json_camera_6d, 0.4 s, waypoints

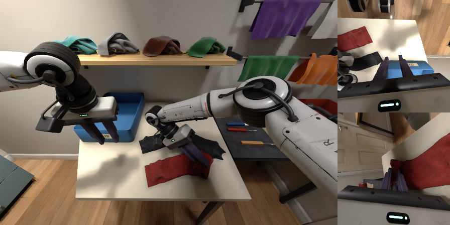R 132 195 433, 70 71 6, -53 46 72, 16. L -207 92 389, -3 68 73, -99 10 -13, 36. Base. Head 0 38. Camera 451, 0 -79 -61
{"right": {"position": [0.132, 0.195, 0.433], "rotation": [-0.480, 0.536, -0.695, -0.527, 0.457, 0.717], "gripper": 0.016}, "left": {"position": [-0.207, 0.092, 0.389], "rotation": [0.161, 0.728, -0.667, -0.986, 0.097, -0.133], "gripper": 0.036}, "base": [0.000, 0.000, 0.000], "head": [-0.002, 0.659]}

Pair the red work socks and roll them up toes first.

{"right": {"position": [0.141, 0.199, 0.430], "rotation": [-0.480, 0.537, -0.694, -0.528, 0.455, 0.717], "gripper": 0.016}, "left": {"position": [-0.206, 0.092, 0.389], "rotation": [0.161, 0.728, -0.667, -0.986, 0.097, -0.133], "gripper": 0.036}, "base": [0.000, 0.000, 0.000], "head": [-0.003, 0.659]}
